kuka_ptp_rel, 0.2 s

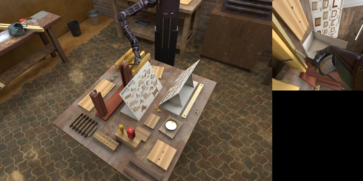R joints 57 67 -109 101 -39 -33 69, 478 -310 127, 58 -40 -71, 63 77 8, 8, tips 8 31 102, 21 49 104, 1 52 105, -8 34 48, -16 30 49. Torso joints 810. Base. Camera 1727 -124 1232, -63 -11 -77, -8 99 -8

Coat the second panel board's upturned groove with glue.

PTP_REL {A1 0.57, A2 1.03, A3 -3.93, A4 5.70, A5 -0.46, A6 -5.65, A7 -0.80}
GRIP(0.0)
SET_torso({t1 -1.0})
